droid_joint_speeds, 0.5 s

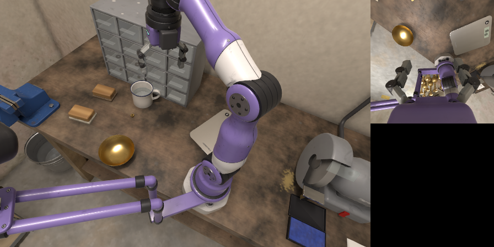R joints -19 -2 76 0 106 19, 236 79 1204, 0 0 -100, 1 -100 0, 80. Camera -132 191 1525, 51 -28 -82, -34 -93 11

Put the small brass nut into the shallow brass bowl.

[-0.13, 0.16, 0.42, 0.11, -0.65, -0.13, 0.65]
